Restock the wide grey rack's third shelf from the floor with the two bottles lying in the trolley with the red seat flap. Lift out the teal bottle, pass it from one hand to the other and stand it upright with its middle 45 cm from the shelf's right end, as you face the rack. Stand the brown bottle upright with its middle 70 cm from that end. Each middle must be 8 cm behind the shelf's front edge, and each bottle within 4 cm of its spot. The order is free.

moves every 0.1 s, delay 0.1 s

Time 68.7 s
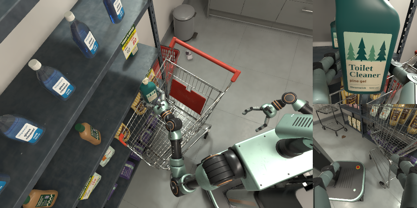C565 R601800346423553463457501590106t500438646i512560647m488561647e696767306 L450748376441499580580498559082t500551645i512451647m488452647e491778256

L443496500499483501500
L443498499499483501500
L441499499499483501500
L444501499499484500500
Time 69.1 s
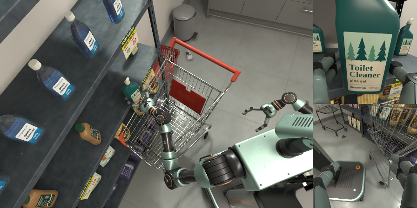C565 R601800346423553463457501590106t500438646i512560647m488561647e696767306 L426748376424499565565499576082t500551645i512451647m488451647e484775265

L449502499499485500500
L457502498499487500500
L467501498499490500500
L479500498499493500500
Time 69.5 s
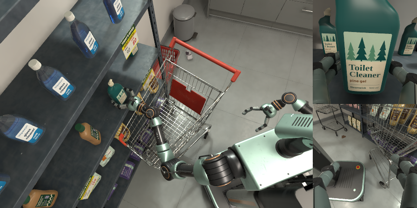C565 R601800346423553463457501590106t500438646i512560647m488561647e696767306 L404749376413500549549499587082t500551645i512451647m488451647e481772275

L489499498500495500500
L496498498
hold
hold
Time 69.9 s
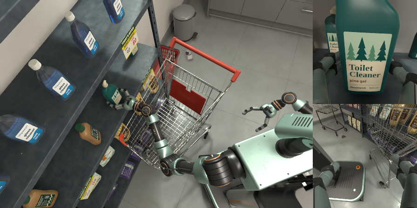C565 R601800346423553463457501590106t500438646i512560647m488561647e696767306 L398750375409500542542499591082t500551645i512451647m488452647e480770279

hold
hold
hold
R502499499 L502496499
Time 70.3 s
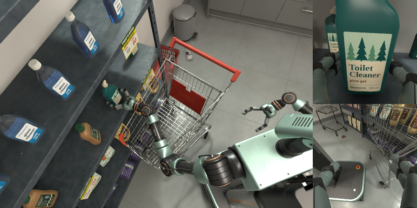C565 R601800346423553463457501590106t500438646i512560647m488561647e696767306 L398750375409500542542500591082t500551645i512451647m488452647e480770279

hold
hold
R501500499
hold
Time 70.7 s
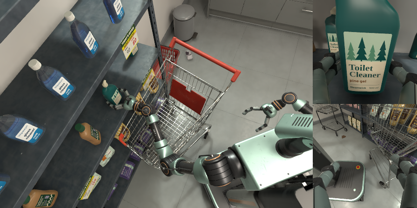C565 R601800346423553463457501590106t500438646i512560647m488561647e696766306 L398750375409500542542500591082t500551645i512451647m488452647e480770279

hold
L501499498
L501502498
L501504499
